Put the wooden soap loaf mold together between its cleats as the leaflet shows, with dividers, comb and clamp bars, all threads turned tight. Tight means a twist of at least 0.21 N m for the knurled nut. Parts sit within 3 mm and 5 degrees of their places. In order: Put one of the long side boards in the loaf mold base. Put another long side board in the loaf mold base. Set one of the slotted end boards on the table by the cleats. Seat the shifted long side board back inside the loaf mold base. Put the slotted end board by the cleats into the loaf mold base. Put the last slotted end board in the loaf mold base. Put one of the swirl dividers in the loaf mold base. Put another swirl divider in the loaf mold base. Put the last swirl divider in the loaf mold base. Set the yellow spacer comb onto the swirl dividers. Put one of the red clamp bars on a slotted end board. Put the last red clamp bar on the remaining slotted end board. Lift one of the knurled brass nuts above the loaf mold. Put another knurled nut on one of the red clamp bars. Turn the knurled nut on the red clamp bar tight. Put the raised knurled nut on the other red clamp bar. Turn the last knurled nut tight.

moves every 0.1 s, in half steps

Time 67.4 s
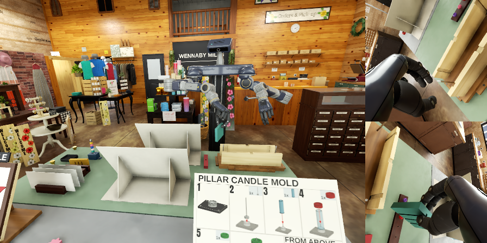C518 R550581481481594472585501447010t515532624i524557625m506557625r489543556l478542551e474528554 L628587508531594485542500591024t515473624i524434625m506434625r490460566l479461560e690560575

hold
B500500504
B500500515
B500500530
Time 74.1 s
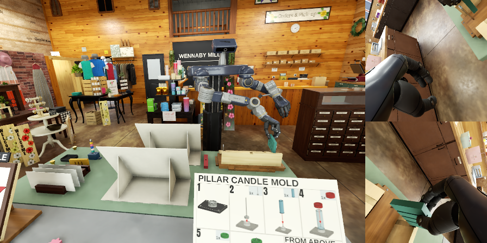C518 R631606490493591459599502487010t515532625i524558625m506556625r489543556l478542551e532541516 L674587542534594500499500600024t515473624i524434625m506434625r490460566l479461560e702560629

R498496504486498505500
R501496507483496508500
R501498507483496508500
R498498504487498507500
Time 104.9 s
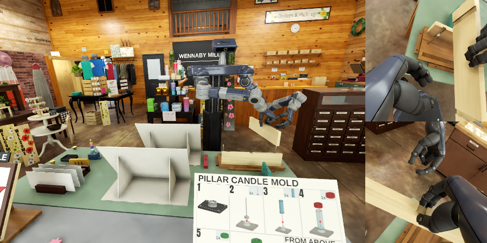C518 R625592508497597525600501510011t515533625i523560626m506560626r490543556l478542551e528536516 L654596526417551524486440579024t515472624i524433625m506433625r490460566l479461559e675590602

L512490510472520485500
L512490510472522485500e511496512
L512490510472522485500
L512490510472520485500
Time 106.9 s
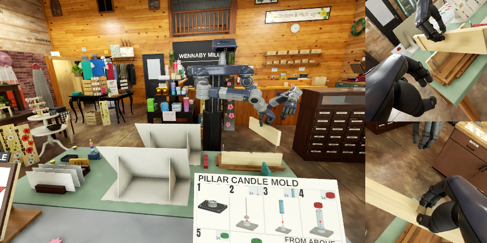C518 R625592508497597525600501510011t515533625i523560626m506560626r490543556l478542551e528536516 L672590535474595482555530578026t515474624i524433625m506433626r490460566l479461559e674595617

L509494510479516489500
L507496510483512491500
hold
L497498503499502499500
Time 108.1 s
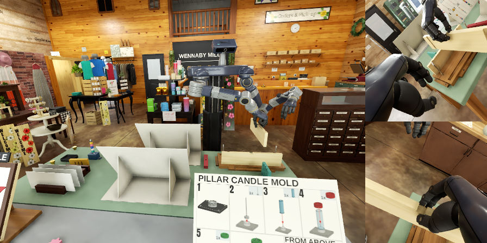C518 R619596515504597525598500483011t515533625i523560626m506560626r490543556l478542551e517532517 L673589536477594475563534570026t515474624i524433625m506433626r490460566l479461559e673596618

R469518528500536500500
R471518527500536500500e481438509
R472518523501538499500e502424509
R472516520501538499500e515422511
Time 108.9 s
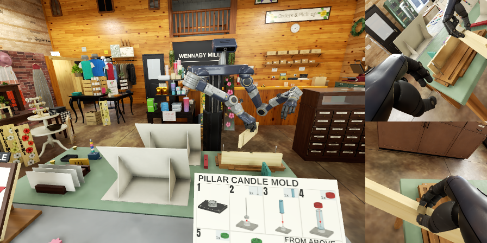C518 R608605522517596521575501434011t515533625i523560626m506560626r490543556l478542551e509520520 L674589536477594475563534570026t515474624i524433625m506433626r490460566l479461559e673595618

R476516498499538499500
R479516495500536500500
R481518491500536500500
R482518487500536500500
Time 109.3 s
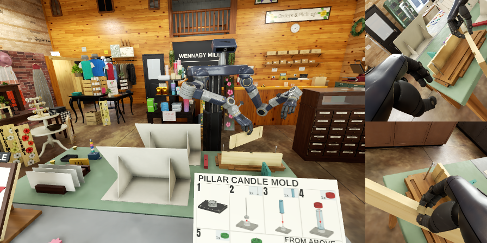C518 R603610520523596515554500416011t515533625i523560626m506560626r490543556l478542551e503535521 L673589536477594475563534570026t515474624i524433625m506433626r490460566l479461559e673595618

R484518482500536500500e498546504
R482518478499536499500e504540504
R483518475499536499500e506534503
R483518472500536500500
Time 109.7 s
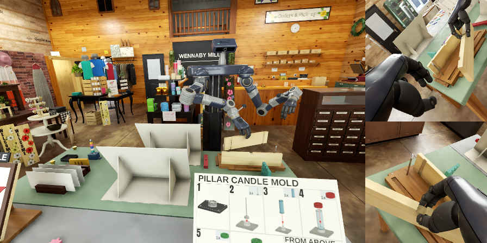C518 R600614514527596508529500404011t515533625i523560626m506560626r490543556l478542551e503544523 L673589536477594475563534570026t515474624i524433625m506433626r490460566l479461559e673595618

R486518470500536500500
R487518468500536500500
R487518468500536500500e518526499
R487516466500534500500e520520498
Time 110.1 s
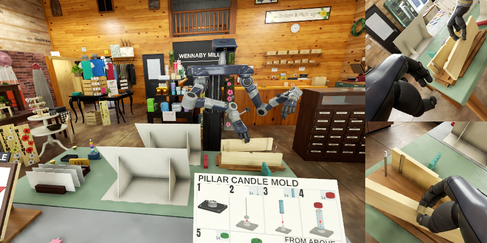C518 R598619506528596500502500400011t515533625i523560626m506560626r490543556l478542551e506551523 L673589536477594475563534570026t515474624i524433625m506433626r490460566l479461559e673595618

R490512471500528500500e516518499
R492508480499520499500e514516501
R495504491499512499500
hold
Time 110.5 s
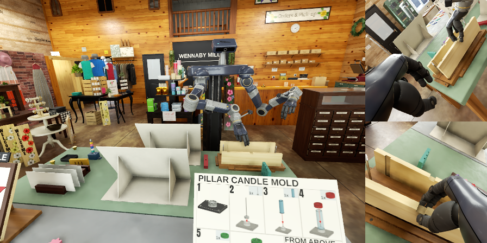C518 R596621502528596497489500401011t515533625i523560626m506560626r490543556l478542551e508555523 L673589536477594475563534570026t515474624i524433625m506433626r490460566l479461559e673595618

hold
R499496501
hold
hold
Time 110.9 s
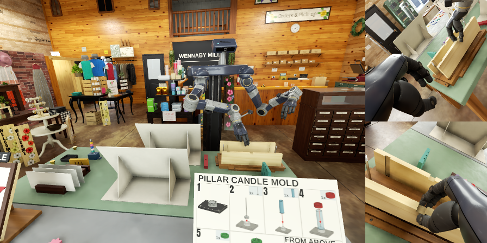C518 R596621502528596497489500401011t515533625i523560626m506560626r490543556l478542551e508555523 L673589536477594475563534570026t515474624i524433625m506433626r490460566l479461559e673595618

R499496499
hold
R499496501
hold
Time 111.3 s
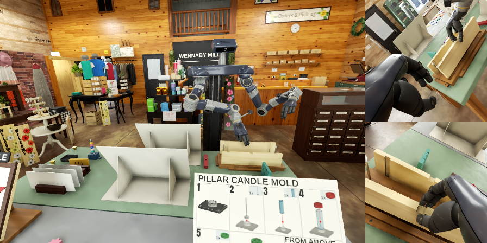C518 R596620501528596497489500401011t515533625i523560626m506560626r490543556l478542551e508555523 L673589536477594475563534570026t515474624i524433625m506433626r490460566l479461559e673595618

hold
R497502503499500501500
R498506504
R498508504500502503500
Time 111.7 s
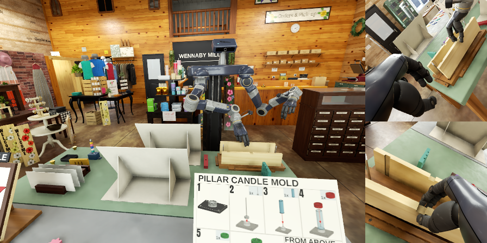C518 R596622502527596496489499401011t515533625i523560626m506560626r490543556l478542551e509555523 L673589536477594475563534570026t515474624i524433625m506433626r490460566l479461559e673595618

R498508504
hold
R497502503
R497502503
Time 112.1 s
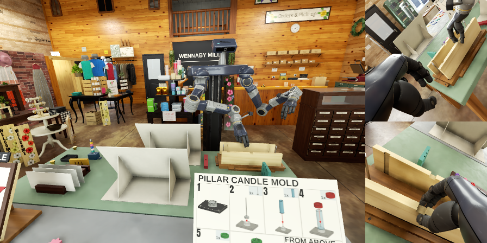C518 R596623502527596496488499401011t515533625i523560626m506560626r490543556l478542551e510556523 L673589536477594475563534570026t515474624i524433625m506433626r490460566l479461559e673595618

R499504501
R499504501
R500504503
R501502501
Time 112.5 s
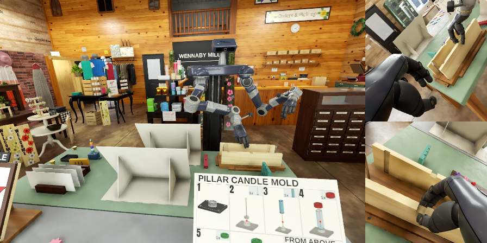C518 R596624502526596496488499401011t515533625i523560626m506560626r490543556l478542551e510557523 L673589536477594475563534570026t515474624i524433625m506433626r490460566l479461559e673595618

R503500500
R499502501499500496500
R496504504
R494502503500500497500
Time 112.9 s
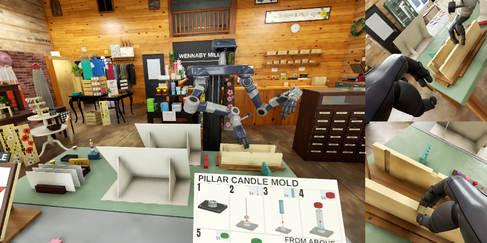C518 R597626502528596496488499401011t515533625i523560626m506560626r490543556l478542551e509558524 L673589536477594475563534570026t515474624i524433625m506433626r490460566l479461559e673595618

R496500501
hold
hold
R499498501
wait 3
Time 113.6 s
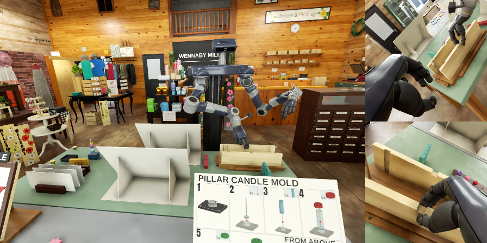C518 R596626502529596496488499401011t515533625i523560626m506560626r490543556l478542551e509559524 L673589536477594475563534570026t515474624i524433625m506433626r490460566l479461559e673595618

R497498503
hold
R498498504
Re503494497
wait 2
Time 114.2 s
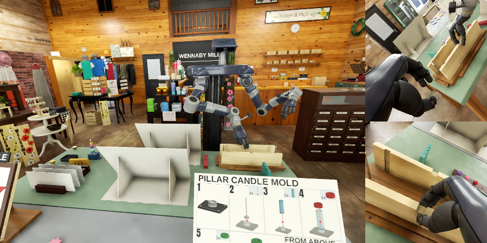C518 R596626502529596496488499401011t515533625i523560626m506560626r490543556l478542551e509558524 L673589536477594475563534570026t515474624i524433625m506433626r490460566l479461559e673595618

Rt501506498i499497499m500497499
Rt500499500i500499500m500499500
Rt500499500i500502500m500502500
Rt500498500i500503500m500503500
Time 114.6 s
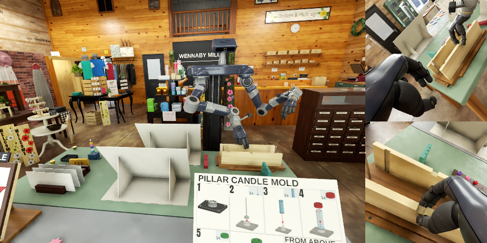C518 R596626502529596496488499401014t515531625i523561626m507560627r490543556l478542551e509558524 L673589536477594475563534570026t515474624i524433625m506433626r490460566l479461559e673595618

Rt500497500i500504500m500504500
Rt500493500i500507500m500507500r500499502l500499501
Rt500495499m500505499r500499504l500499504
Ri500502500l500499503
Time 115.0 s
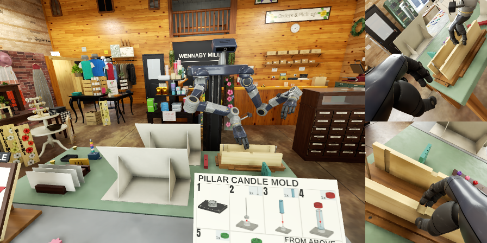C518 R596626502529596496488499401026t515526625i523567626m507567626r490542558l478541552e509558524 L673589536477594475563534570026t515474624i524433625m506433626r490460566l479461559e673595618

Rt500500499m500500499r500499506l501499505
Rr500499505l501499504
Rt500501500r500499505l500500503
Rr500500502l500500502
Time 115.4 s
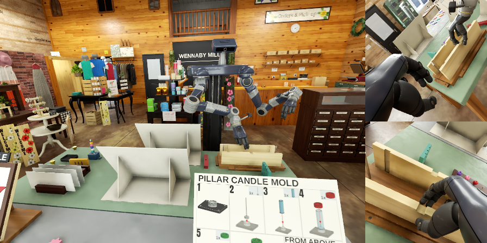C518 R596626502529596496488499401026t515526624i523567626m507567625r490541564l478540558e509558524 L673589536477594475563534570026t515474624i524433625m506433626r490460566l479461559e673595618

Rr500500502
hold
hold
R499480501l501499501
R499460501
